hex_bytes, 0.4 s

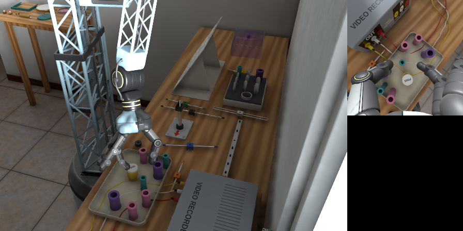R -116 801 796, 11 88 -46, -95 -4 -31, 62, tips 0 -43 176, 30 123 159, 0 41 178, -30 125 157. Camera 937, 0 61 79, 100 0 0

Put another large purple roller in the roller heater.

93EB8C9657397F298B978800800800800800800800800800800800800
